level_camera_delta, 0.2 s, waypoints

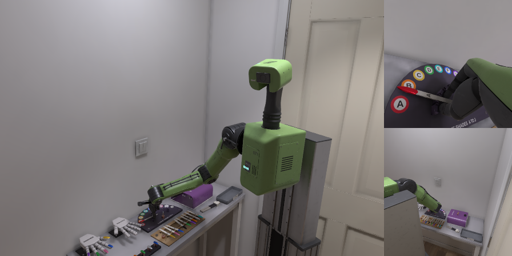R -180 864 1363, 8 99 11, -25 -9 96, 4, tips 15 33 124, 15 61 125, 7 43 74, -10 41 66. Base. Camera 902, 1 26 96, 100 -3 0

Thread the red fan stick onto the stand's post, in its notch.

R500502500500500500500t500500500i500500500m500500500r500500500 B500500500
